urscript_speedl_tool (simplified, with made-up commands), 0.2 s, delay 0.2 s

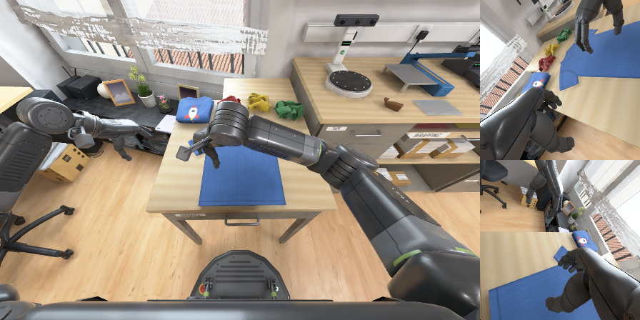R -99 416 319, 0 100 0, -66 0 75, 68, tips 15 6 125, 21 88 125, 4 89 125, -12 87 122, -28 91 108. L -335 421 354, 0 100 -1, -64 -1 -76, 68, tips 15 -6 125, 21 -88 125, 4 -89 125, -12 -87 122, -28 -91 108. Base. Head 0 49. Camera 1325, 0 80 59, 100 0 0

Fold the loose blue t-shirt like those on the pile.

right: speedl(in_tool([0.068, -0.024, 0.061, -0.01, 0.00, -0.61]), a=5)
right: rq_move(108)
right: set_thumb([0.000, 0.011, 0.000])
right: set_index([0.000, -0.008, 0.000])
right: set_middle([0.000, -0.012, 0.000])
right: set_ring([0.000, -0.007, 0.000])
right: set_little([0.000, -0.009, 0.000])
left: speedl(in_tool([-0.023, -0.137, 0.031, 0.04, -0.08, 0.62]), a=5)
left: rq_move(106)
left: set_thumb([0.000, -0.006, 0.000])
left: set_index([0.000, 0.017, 0.000])
left: set_middle([0.000, 0.015, 0.000])
left: set_ring([0.000, 0.007, 0.000])
left: set_little([0.000, 0.009, 0.000])
set_base([0.000, 0.000, 0.00])
set_head([0.00, 0.00])
